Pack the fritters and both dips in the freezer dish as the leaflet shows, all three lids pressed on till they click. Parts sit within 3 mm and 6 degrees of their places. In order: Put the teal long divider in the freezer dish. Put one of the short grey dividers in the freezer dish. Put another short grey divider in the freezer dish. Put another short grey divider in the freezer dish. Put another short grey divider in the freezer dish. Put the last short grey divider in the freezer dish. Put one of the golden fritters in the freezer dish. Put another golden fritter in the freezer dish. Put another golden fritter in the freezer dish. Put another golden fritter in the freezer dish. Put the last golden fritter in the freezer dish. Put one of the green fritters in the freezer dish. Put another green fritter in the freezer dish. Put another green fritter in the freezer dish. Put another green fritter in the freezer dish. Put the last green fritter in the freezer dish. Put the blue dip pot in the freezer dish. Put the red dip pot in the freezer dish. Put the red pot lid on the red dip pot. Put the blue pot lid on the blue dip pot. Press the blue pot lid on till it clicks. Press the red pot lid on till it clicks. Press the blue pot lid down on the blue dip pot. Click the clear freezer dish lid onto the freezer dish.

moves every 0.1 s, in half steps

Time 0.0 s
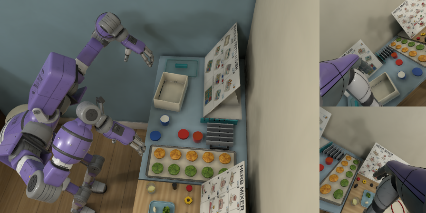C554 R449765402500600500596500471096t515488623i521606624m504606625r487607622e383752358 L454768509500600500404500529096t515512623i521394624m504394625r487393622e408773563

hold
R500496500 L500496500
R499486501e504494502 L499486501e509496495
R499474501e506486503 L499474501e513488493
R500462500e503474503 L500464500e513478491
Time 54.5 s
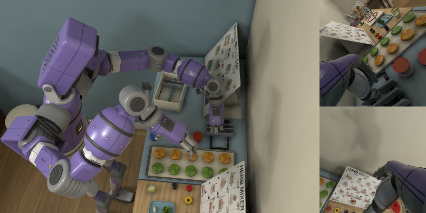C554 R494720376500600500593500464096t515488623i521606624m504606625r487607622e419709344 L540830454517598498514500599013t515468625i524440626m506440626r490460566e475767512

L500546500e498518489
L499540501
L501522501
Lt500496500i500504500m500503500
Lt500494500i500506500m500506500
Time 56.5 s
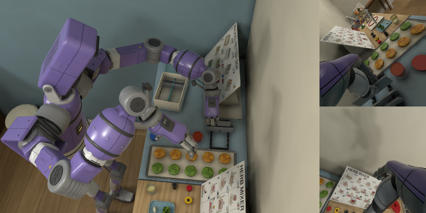C554 R494720376500600500593500464096t515488623i521606624m504606625r487607622e419709344 L534819462518598497514501599001t514461624i523446626m506445626r490459557e472763522

L430458592e438460604
L425470596500498500500
L422480599500494503500
L422488599500492503500
L424496597500492503500
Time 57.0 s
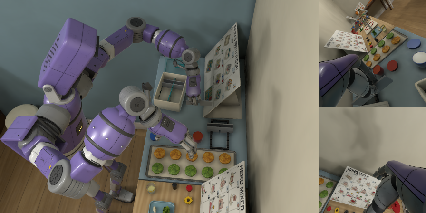C554 R494720376500600500593500464096t515488623i521606624m504606625r487607622e419709344 L515812487518598498509500600001t514461624i523446626m506445626r490458556e453753547

L424500597499492501500
L422504599500492503500
L424506600501492501500
L425510599501492501500
L425514596500492500500e421452521
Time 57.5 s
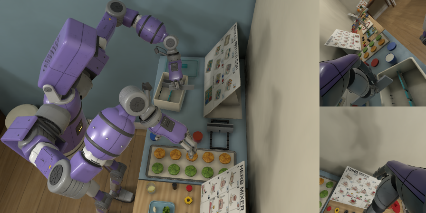C554 R494720376500600500593500464096t515488623i521606624m504606625r487607622e419709344 L495814512518598500502500600001t514461624i523446626m506445626r490458556e430737559

L430520589500492500500
L440520577500494500500
L464514547
L488504517
L500500500500500503500
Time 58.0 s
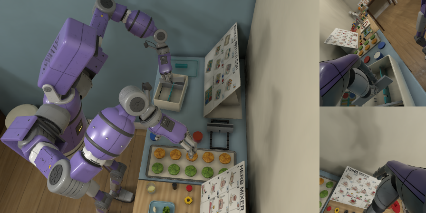C554 R494720376500600500593500464096t515488623i521606624m504606625r487607622e419709344 L485817525518598500498500600001t514461624i523446626m506445626r490458556e418732561

hold
hold
L500520500496500498500
L500538500493502498500
L500538503493514498500
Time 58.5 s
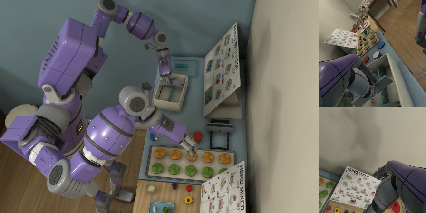C554 R494720376500600500593500464096t515488623i521606624m504606625r487607622e419709344 L485821525518598497499503600001t514461624i523446626m506445626r490458556e420734561

L501528507497528497500
L500522508500536500500
L501522507501536501500
L501528504501526501500
L500534503500512500500
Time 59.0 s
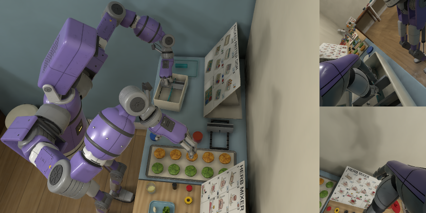C554 R494720376500600500593500464096t515488623i521606624m504606625r487607622e419709344 L485829527516598491526504596001t514461624i523446626m506445626r490458556e428740560

L499534501
L500530500
L500530500
L500526500t501493498i499505498m500504498r500499499
L500516500t500498499i500502499m500501499r500499500
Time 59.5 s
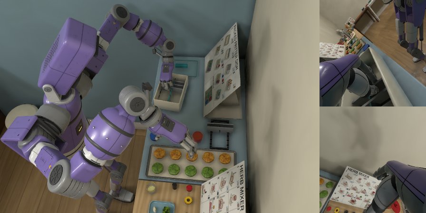C554 R494720376500600500593500464096t515488623i521606624m504606625r487607622e419709344 L485836527516598491526504596001t514462624i523446626m506445626r490457556e432743559

Lt500501500i500499500m500499500r500501500
Lt500501500i500498500m500498500r500501501
L500500500t500501500i500498500m500498500
Lt500502500i500497500m500497500
Lt500504500i500495500m500496500r500500501
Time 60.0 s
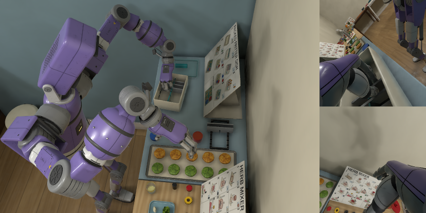C554 R494720376500600500593500464096t515488623i521606624m504606625r487607622e419709344 L485837527517598491526504596007t514464624i523443626m506442626r490458557e432743559

Lt501504500r500501505
Li500498500m500499500r500502506
Lt501503500r500501506
Lr500500504
Lt501504501r500500503
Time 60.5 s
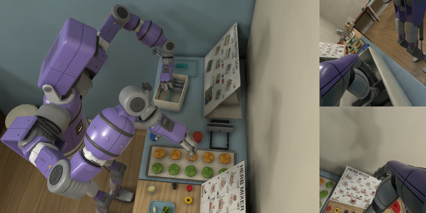C554 R494720376500600500593500464096t515488623i521606624m504606625r487607622e419709344 L485837526517598491526504596010t515465624i523440626m506440625r490460565e432743559

Lt501504501
hold
Lt501504501
Lt501505501
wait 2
L500472503t501505501
L503442500t501506502m500499500
L516428482t500502501
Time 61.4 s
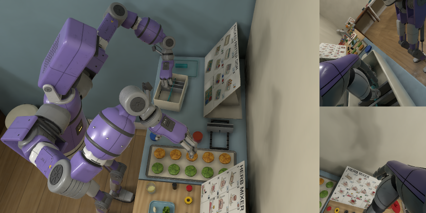C554 R494720376500600500593500464096t515488623i521606624m504606625r487607622e419709344 L486829526517598491526504596016t516471625i523440626m506440625r490460566e429741560

L533434459t499498500
L552456436t499496499
L568480421
L576496411
L574502412500498500500
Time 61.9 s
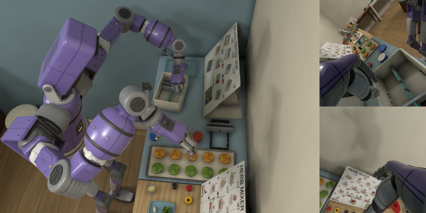C554 R494720376500600500593500464096t515488623i521606624m504606625r487607622e419709344 L501821508516598491526504596013t515468625i523440626m506439626r490460566e438745556

L571506412501496499500
L571510412501494499500
L574510410501492499500
L573512414503492500500e569528442
L574514412504492499500
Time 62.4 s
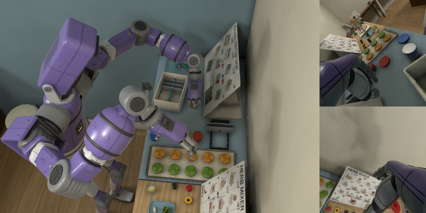C554 R494720376500600500593500464096t515488623i521606624m504606625r487607622e419709344 L518824488516598493521503598013t515467625i523440626m506439626r490460566e456755544

L573514414503494497500
L571514412501492499500
L573514414501492499500
L568512421503494497500
L558510430503494497500
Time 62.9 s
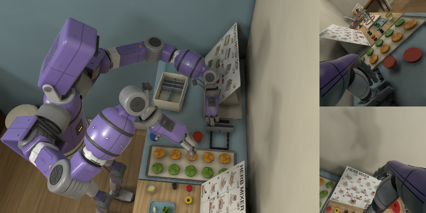C554 R494720376500600500593500464096t515488623i521606624m504606625r487607622e419709344 L538827464517599497515501599013t515467625i523440626m506439626r490460566e472762522

L536504456501496499500e526500446
hold
hold
hold
hold
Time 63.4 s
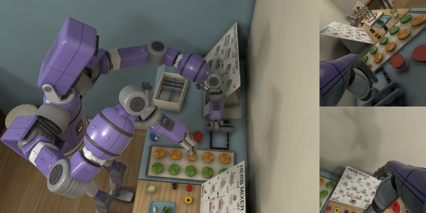C554 R494720376500600500593500464096t515488623i521606624m504606625r487607622e419709344 L541828460517598497514500599013t515467625i523440626m506439626r490460566e475762515

hold
L503518506489500502500
L502536511479502503500
L500548511480502502500
L501542504
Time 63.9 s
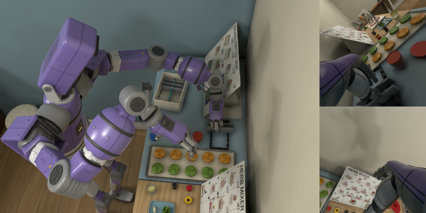C554 R494720376500600500593500464096t515488623i521606624m504606625r487607622e419709344 L541835461516598486515511598013t515467625i523440626m506439626r490460566e475767513

L500528500
hold
hold
Lt501504501
hold
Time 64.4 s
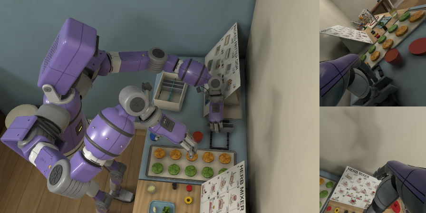C554 R494720376500600500593500464096t515488623i521606624m504606625r487607622e419709344 L541837461516598486515511598010t514464624i523440626m506439626r490460566e475769512

Lt501498501i500506500m500505500
Lt500497501
Lt500496500i500507499m500506499
Lt500495500m500506500
Lt500498499i500503499m500501499
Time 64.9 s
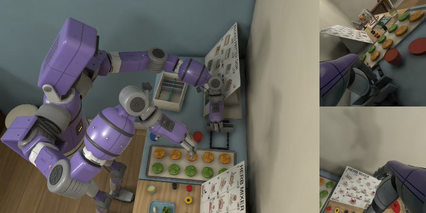C554 R494720376500600500593500464096t515488623i521606624m504606625r487607622e419709344 L541837461516598486515511598002t515462625i524445626m506445626r490460566e475769512

Lt501493497i499505498m500502498r500500499
Lt501489496i498507498m500504497r500500497
hold
Lr500500497
Li499507497r500500497
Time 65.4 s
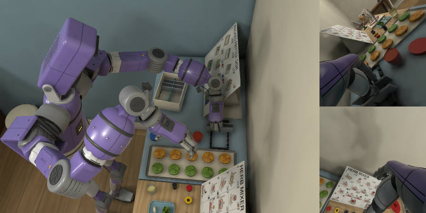C554 R494720376500600500593500464096t515488623i521606624m504606625r487607622e419709344 L541837461516598486514511598001t515461624i524445626m507445625r490460562e474769512

hold
Lr500500497
hold
Lr500499497
L500490500
L500472500
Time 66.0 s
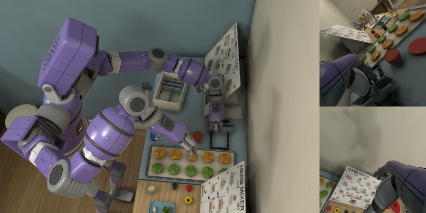C554 R494720376500600500593500464096t515488623i521606624m504606625r487607622e419709344 L541837461516598486514511598001t515461624i524445626m507445625r490459557e474769512

L498450504r500499499
L490428509
L472422526499500501500e480456567
L451426548t502490496i498506498r500499499e462454589
L434446567e445460597
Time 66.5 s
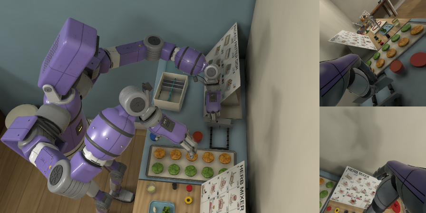C554 R494720376500600500593500464096t515488623i521606624m504606625r487607622e419709344 L537822465516598486514511598001t515461624i524446626m507444625r490458556e470760526

L425458578500498500500
L419472580501496501500
L416482583504494502500
L417490582504494502500
L417496582506492500500
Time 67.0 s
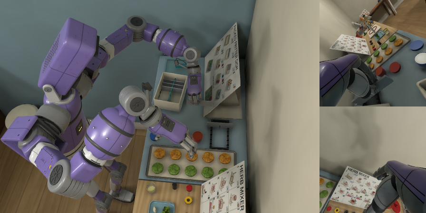C554 R494720376500600500593500464096t515488623i521606624m504606625r487607622e419709344 L516813487517598490510509599001t515461624i524446626m507445625r490457556e450751549

L416500583507492502500
L417504582507492502500
L419508580507492502500
L419514580506492500500e414458528
L423516576504492502500
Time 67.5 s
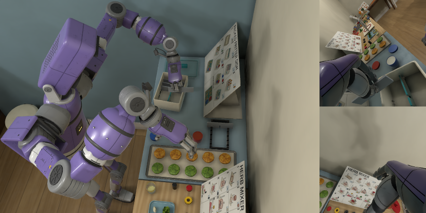C554 R494720376500600500593500464096t515488623i521606624m504606625r487607622e419709344 L494814509518598497503503600001t515461624i524446626m507445625r490457556e427739560

L429518571504492502500
L448516550504494502500
L476510525
L494504505501500501500
hold
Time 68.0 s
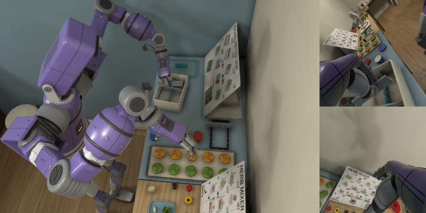C554 R494720376500600500593500464096t515488623i521606624m504606625r487607622e419709344 L484817519518598500498500600001t515461624i524446626m507445625r490457556e417734562

hold
L500518503494496500500
L501534504487496498500
L503536506490508498500
L501528507496526498500
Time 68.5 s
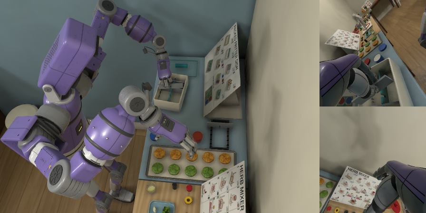C554 R494720376500600500593500464096t515488623i521606624m504606625r487607622e419709344 L484822520518598494499506600001t515461624i524446626m507445625r490457556e419736562

L501524507500536500500
L501522507500538500500
L501526504500526500500
L500534503500512500500
L499536501501504501500
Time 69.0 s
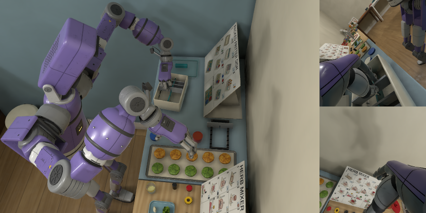C554 R494720376500600500593500464096t515488623i521606624m504606625r487607622e419709344 L484829521516598489523507597001t515461624i524446626m507445625r490457556e427741560

L499534501
L500528500
L500526500t502493498i499504498
L500516500t501498499i500501499m500501499
Lt500501500i500499500m500499500
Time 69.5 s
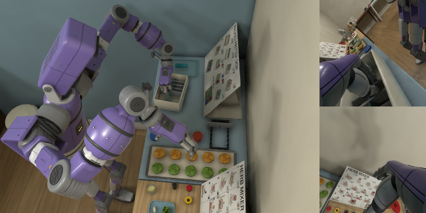C554 R494720376500600500593500464096t515488623i521606624m504606625r487607622e419709344 L484836521516598490524506597001t515461624i524445625m507444625r490457556e431743559

Lt500501500i500499500m500498500
L500500500t500501500i500498500m500498500
Lt500502500i500498500m500498500
Lt500503500i500497500m500498500
Lm500498500
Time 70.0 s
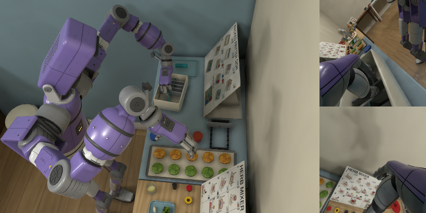C554 R494720376500600500593500464096t515488623i521606624m504606625r487607622e419709344 L484837521516598490524506597007t515463624i524442626m507441625r490457556e431744559

Lt500503500
Lt500503500
Lt500504500
hold
Lt500504501
Lt500504501
hold
Lt500505502
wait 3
L501468501t500505501
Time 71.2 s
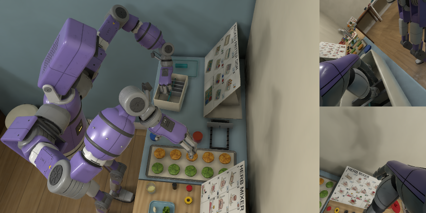C554 R494720376500600500593500464096t515488623i521606624m504606625r487607622e419709344 L484836521516598490524506597009t515465624i524441626m507440625r490457556e431743559

L504438499t500506501
L524428478t500502500i500498500r500501502
L547440454500498500500t500498500r500501505
L571458432501496499500i500499500r500503506
L585472421503496500500r500502506
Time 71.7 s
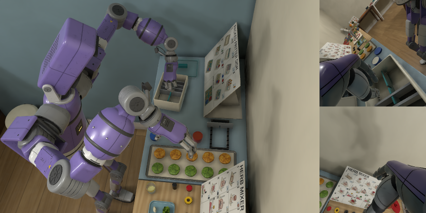C554 R494720376500600500593500464096t515488623i521606624m504606625r487607622e419709344 L493822513517598491523505597013t515468625i524439625m507440625r490459560e432742559

L588482419503496500500r500501505
L590484414501494499500m500499500
L590488414501494499500r500500502
L591492413503494500500e584526441
L588500416504496499500e585518433
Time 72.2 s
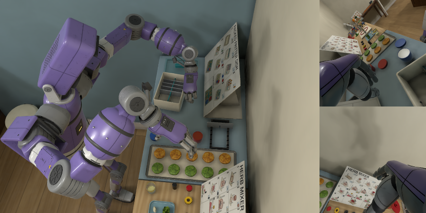C554 R494720376500600500593500464096t515488623i521606624m504606625r487607622e419709344 L513819493516598493519504598013t515467625i524439625m507439625r490460565e453751547

L588506416503496497500
L588518416503496497500
L587528420503494497500
L575542431
L557548444501496499500
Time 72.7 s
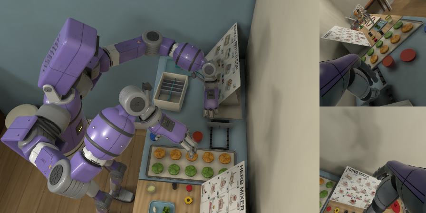C554 R494720376500600500593500464096t515488623i521606624m504606625r487607622e419709344 L537823471517599497515501599013t515467625i524439625m507439625r490460566e472758524

L534534469
L513514491
hold
L499502501501500499500
hold
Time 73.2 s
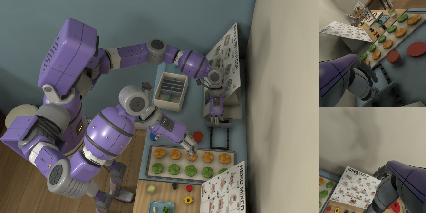C554 R494720376500600500593500464096t515488623i521606624m504606625r487607622e419709344 L542828466517599497513500599013t515467625i524439625m507439625r490460566e475761517

hold
L500520506
L501538510497502500500
L500546508
L500538503
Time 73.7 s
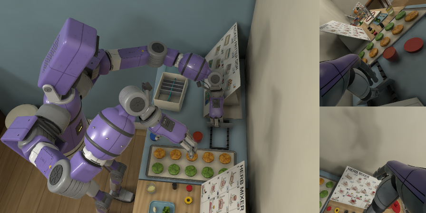C554 R494720376500600500593500464096t515488623i521606624m504606625r487607622e419709344 L542834468517598496514501599013t515467625i524439625m507439625r490460566e475764515

L500524500
hold
hold
hold
Lt500494500i500505500m500505500
hold
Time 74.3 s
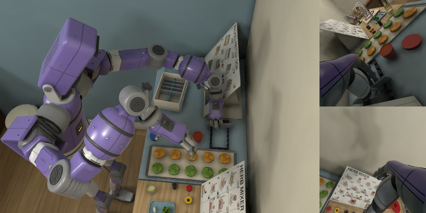C554 R494720376500600500593500464096t515488623i521606624m504606625r487607622e419709344 L542837468517598496514501599010t515466625i524440626m507440625r490460566e475766514

Lt500493500i500506500m500505500
Lt500494500i500505500m500505500
Lt500497499i499502499m500501500
Lt501492497i498504498m499502498r500500499
Lt501488495i498505497m499504497r500500497
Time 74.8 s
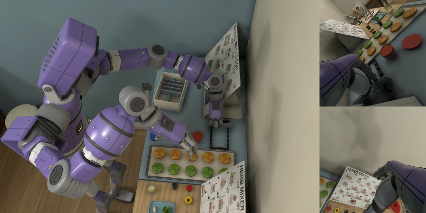C554 R494720376500600500593500464096t515488623i521606624m504606625r487607622e419709344 L542837468517598496514501599002t515461625i524444626m507444626r490460566e475766514

Li499506498
Lr500500497
Lm500505498r500500497
L500490500t501490497
L500472500r500500497e501478510
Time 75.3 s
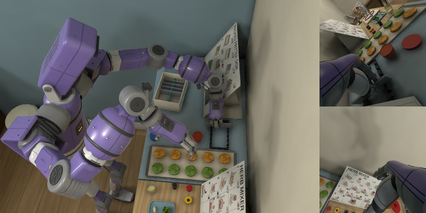C554 R494720376500600500593500464096t515488623i521606624m504606625r487607622e419709344 L542837468517598496514501599001t515460624i524444626m507444625r490460561e475766514

L497450503e499466525
L488432508r500499497e491460541
L468426519e478458561
L445422532
L425436545r500499499
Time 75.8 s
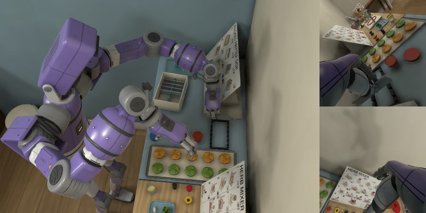C554 R494720376500600500593500464096t515488623i521606624m504606625r487607622e419709344 L536820471518598497514501599001t515460625i524444626m507444625r490459557e470755527

L416446553
L411456557499498501500
L410466559501494501500r500499499
L408476563501492501500
L407484567500492503500
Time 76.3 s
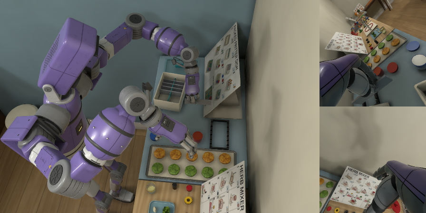C554 R494720376500600500593500464096t515488623i521606624m504606625r487607622e419709344 L515810484518598498511500599001t515460625i524444626m507444625r490458556e450747550

L407492567499492501500
L408498569499492501500
L411508569500492503500e395476540
L412516573500492503500
L425530569501492501500
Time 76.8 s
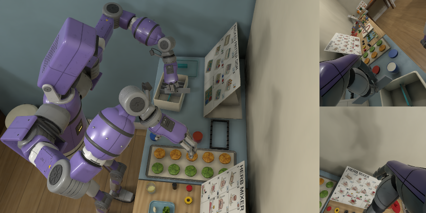C554 R494720376500600500593500464096t515488623i521606624m504606625r487607622e419709344 L490809504518598499503501600001t515460625i524444626m507444625r490457556e423741561

L445548564501492501500
L471544546501494501500
L488526525
hold
hold
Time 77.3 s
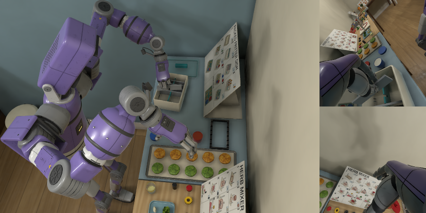C554 R494720376500600500593500464096t515488623i521606624m504606625r487607622e419709344 L482817514517598501499500600001t515460625i524444626m507444625r490457556e415739563

hold
L500518500500498497500
L501536501500500494500
L500536503499514496500
L503526506499528499500
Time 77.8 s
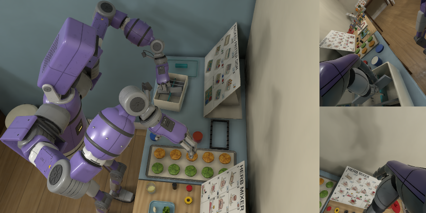C554 R494720376500600500593500464096t515488623i521606624m504606625r487607622e419709344 L482823514520598499504500600001t515460625i524444626m507444625r490457556e416740563

L502522509500538500500
L502522509500538500500
L500528506500524500500
L501532501500510500500
L500534500
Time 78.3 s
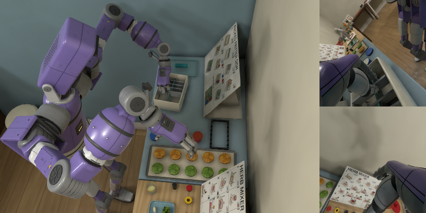C554 R494720376500600500593500464096t515488623i521606624m504606625r487607622e419709344 L482830515519598494526500597001t515460625i524444626m507444625r490457556e424743561

L499532499
L500530500
L500526500t501493498i499504499m499504498
L500516500t500498499i500501499m500501499
Lt500501500i500499500m500499500
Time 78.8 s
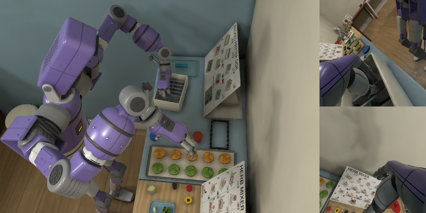C554 R494720376500600500593500464096t515488623i521606624m504606625r487607622e419709344 L482836515519598495526500597002t515461625i524444626m507443625r490457556e428744560

Lt500501500m500499500
Lt500502500i500498500m500498500
Lt500502500i500497500m500497500
Lt500504500i500496500m500496500
Lt500504500i500498500m500499500r500501504
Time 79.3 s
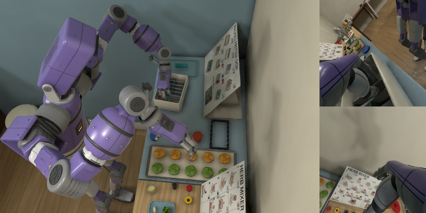C554 R494720376500600500593500464096t515488623i521606624m504606625r487607622e419709344 L482836515519598495526500597010t514464625i524440626m507439625r490457556e428744560

Lr500501505
Lr500501505
hold
Lt501502500r500501501
Lt501503500
hold
hold
Lt500504501
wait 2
